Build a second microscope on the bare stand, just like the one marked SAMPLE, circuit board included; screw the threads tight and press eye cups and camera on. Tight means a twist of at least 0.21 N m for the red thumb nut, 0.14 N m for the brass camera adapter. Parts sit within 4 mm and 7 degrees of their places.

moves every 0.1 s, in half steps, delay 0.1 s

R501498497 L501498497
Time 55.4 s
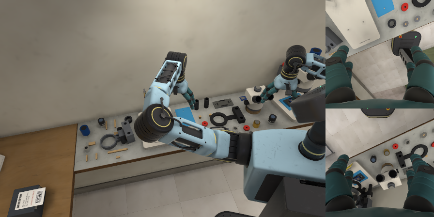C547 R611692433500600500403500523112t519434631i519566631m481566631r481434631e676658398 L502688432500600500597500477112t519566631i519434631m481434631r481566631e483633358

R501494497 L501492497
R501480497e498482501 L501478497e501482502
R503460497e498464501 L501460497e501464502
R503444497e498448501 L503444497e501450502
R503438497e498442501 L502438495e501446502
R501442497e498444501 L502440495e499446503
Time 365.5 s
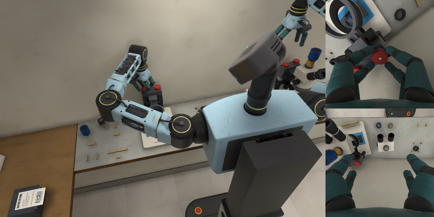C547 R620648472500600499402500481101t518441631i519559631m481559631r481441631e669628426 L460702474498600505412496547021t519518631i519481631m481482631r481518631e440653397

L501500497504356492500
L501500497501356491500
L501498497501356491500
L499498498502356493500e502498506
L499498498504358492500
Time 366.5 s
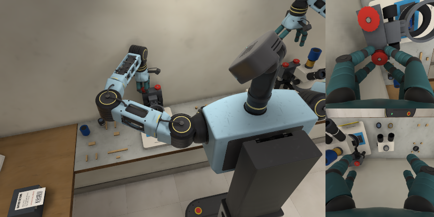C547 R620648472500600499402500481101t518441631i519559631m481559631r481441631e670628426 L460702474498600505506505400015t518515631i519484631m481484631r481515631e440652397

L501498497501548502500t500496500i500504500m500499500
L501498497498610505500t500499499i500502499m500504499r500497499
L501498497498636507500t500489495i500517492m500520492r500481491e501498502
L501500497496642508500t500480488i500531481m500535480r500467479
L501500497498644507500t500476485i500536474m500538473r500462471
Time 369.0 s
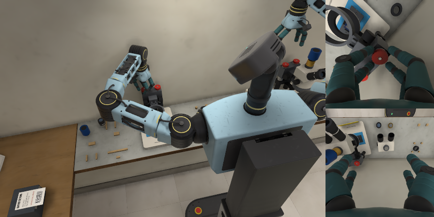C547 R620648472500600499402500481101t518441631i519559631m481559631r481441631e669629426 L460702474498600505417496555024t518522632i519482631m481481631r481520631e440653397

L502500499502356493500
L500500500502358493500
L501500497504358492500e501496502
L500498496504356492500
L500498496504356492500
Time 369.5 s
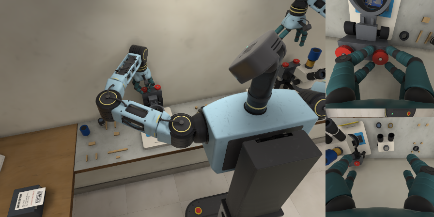C547 R620648472500600499402500481101t518441631i519559631m481559631r481441631e670628426 L460702474498600505409500460021t518519631i519482631m481482631r481518631e440653397

L501500497503356490500
L499500498501356491500e502498506
L500500500501356491500t500495500i500505500m500505500r500496500
L499498498502356493500
L501498497502370495500t500495500i500505500m500505500r500496500
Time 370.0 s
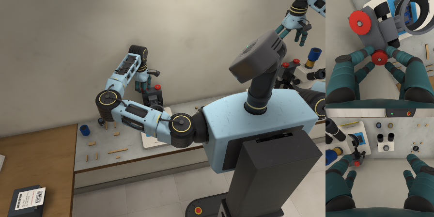C547 R620648472500600500402500481101t518441631i519559631m481559631r481441631e670628426 L460702474499600505476504403021t518518631i519482631m481482631r481518631e440652397

L501498497503410497500t500496500i500505500m500501500r500496500
L501498497m500499500r500496500
Lt500496498i500508497m500509496r500493497
Lt500488494i500519490m500522490r500482491
Lt500482490i500528482m500531482r500473483
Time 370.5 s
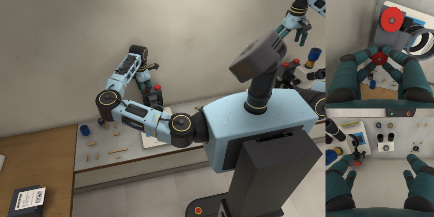C547 R620648472500600500402500481101t518441631i519559631m481559631r481441631e670628426 L460702474498600505544505410007t518512631i519488631m481485631r481512631e440653397

L500498496500502500500t500481490i500529481m500531481r500471482
L500498496500532500500t500483490i500528481m500532479r500470481e502492499
L502498493499576503500t500489493i500526482m500529481r500472482
L502498493500616504500t499495497i500523485m500526483r500474484
L502498493498636505500t499496498i500521487m500524486r500476486
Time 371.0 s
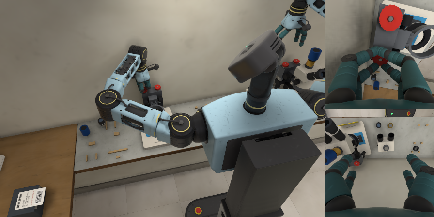C547 R620648472500600499402500481101t518441631i519559631m481559631r481441631e670628426 L459703474499600505531505405000t520499624i519494629m481492629r481510629e440652397

L500498496498644507500t499497498i500519488m500517489r500480488
L500498496498644507500t499497499i500518489m500516490r500481489e501498504
L500498496498646507500t499498499m500516491r500482490
L500498496499644509500i500517490m500515491
L500498496499644509500
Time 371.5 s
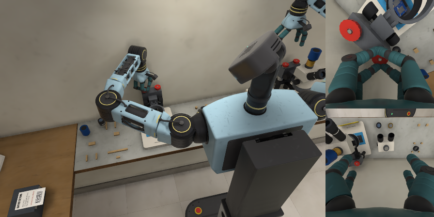C547 R620648472500600499402500481101t518441631i519559631m481559631r481441631e670628426 L459703474500600505439504421000t520500624i519495628m481496628r481508629e439653397

L500498496499644509500t498498500i500516491m500514492r500482490
L499498496499644509500m500515491e502500506
L499498496499644509500m500514491
L499498496501644508500t499499500i500515492m500513492r500483491
L499498496501644508500t499500500i500514492m500512493r500484491e501500504
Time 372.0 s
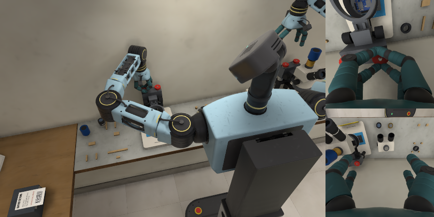C547 R620648472500600499402500481101t518441631i519559631m481559631r481441631e670628426 L460703474500600504400500509000t520500625i519495628m481497628r481509629e440653397

L499498496501624508500t498501501i500513493m500510494r500485492
L499498496502594506500i500512493r500486492
L499498496501568504500
L499498498501554504500i500512494m500508495
L499498498501550504500t498502501r500486493
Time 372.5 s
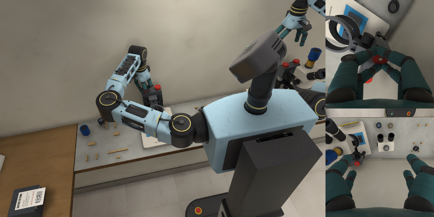C547 R620648472500600499402500481101t518441631i519559631m481559631r481441631e670628426 L460703474500600505437496578000t520500625i519494628m481498627r481510630e440653397

L499498498501550504500t499502502i500512494
L499500498500490500500t499505502i500509495m500504497r500489494
Lt499511504i500500499m500494501r500497498
L499500498t499517506i500491502m500485504r500506501
Lt499517506i500488503m500484504r500508502
